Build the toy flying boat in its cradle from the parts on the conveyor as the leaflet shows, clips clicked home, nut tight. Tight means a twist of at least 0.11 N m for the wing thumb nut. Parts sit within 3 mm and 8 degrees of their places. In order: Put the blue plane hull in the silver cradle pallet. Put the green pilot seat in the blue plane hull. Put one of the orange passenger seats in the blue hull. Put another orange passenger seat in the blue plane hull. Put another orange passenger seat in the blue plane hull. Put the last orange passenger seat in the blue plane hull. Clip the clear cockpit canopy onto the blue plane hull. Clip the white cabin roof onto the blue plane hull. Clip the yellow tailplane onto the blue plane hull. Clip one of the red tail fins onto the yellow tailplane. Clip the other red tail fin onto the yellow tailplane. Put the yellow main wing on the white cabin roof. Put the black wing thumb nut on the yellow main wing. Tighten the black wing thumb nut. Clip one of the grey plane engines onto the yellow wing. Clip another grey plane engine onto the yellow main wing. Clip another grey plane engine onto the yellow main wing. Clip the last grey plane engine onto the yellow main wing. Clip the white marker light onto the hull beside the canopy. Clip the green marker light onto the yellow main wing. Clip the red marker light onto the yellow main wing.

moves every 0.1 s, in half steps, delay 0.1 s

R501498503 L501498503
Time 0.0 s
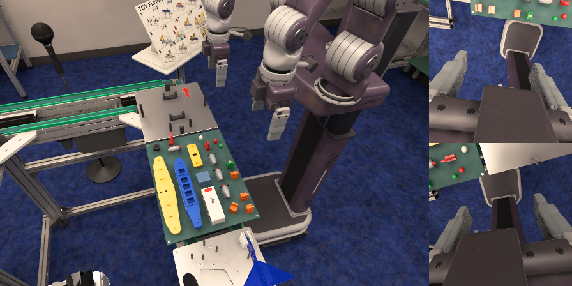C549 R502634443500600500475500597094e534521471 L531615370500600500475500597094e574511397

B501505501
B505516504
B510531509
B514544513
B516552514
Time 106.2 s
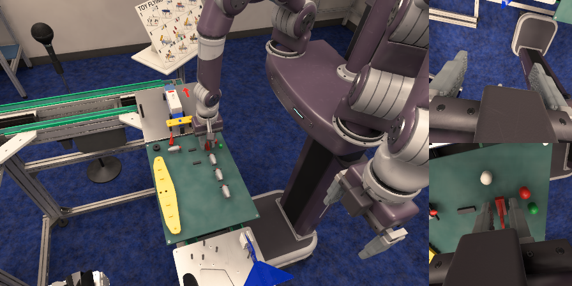C549 R495684409500600500595500531026e506558417 L560615304500600501469499595094e582513352

R504506502
R502502501
hold
hold
R501498503500500500483
hold
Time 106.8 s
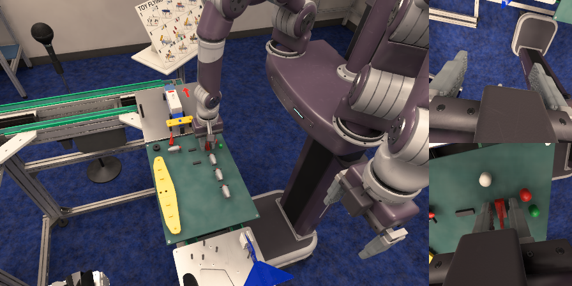C549 R496685409500600500595500531023e505559416 L560615304500600501469499595094e582513352

hold
hold
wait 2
R498478504
R492456509
R471442522
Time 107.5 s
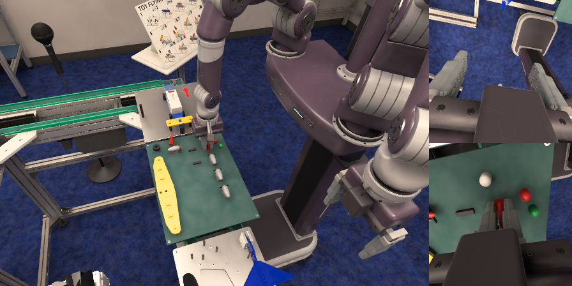C549 R495684409500600500595500531013e506558417 L560615304500600501469499595094e582513352

R448444534
R428460545
R417480551
R413494554
R416498552
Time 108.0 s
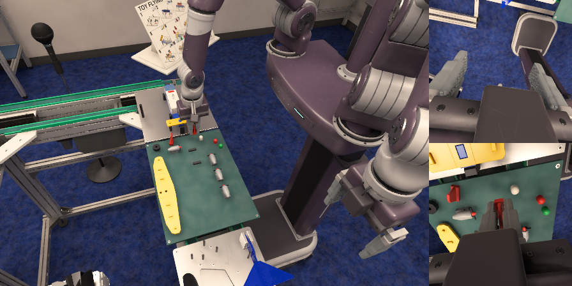C549 R479672419501600500595499531013e500550431 L560614305500600501469499595094e582513352

R424498548
R437498540
R454500530
R469500521
R484498512
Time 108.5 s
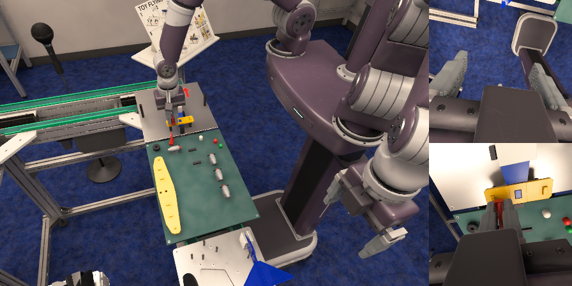C549 R463672428501600500595499531013e494553438 L560614305500600501469499595094e582513352

hold
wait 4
R502500501
hold
hold
R502498501
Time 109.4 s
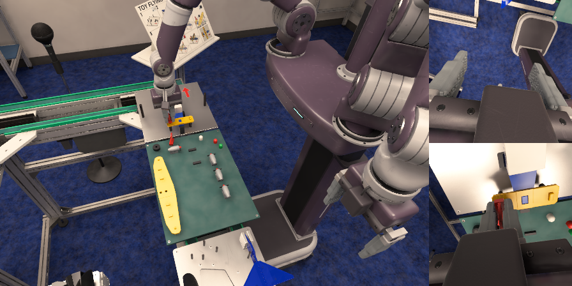C549 R461672429500600500595500531013e493554439 L560614305500600501469499595094e582513352

hold
R502498501500500500507
R502502501499502502500
R502504501
R502506501
R502506501
R502504501
